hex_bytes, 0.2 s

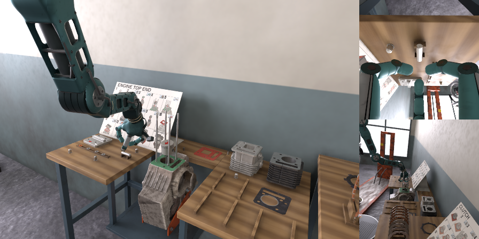R -217 428 897, -40 88 23, -81 -23 -53, 26, tips 0 -21 137, 19 11 136, -18 11 136. Base. Camera 485, 1 32 95, 100 -4 0

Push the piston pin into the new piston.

8407DF87F800800800D38800800800800800800800800800800800800
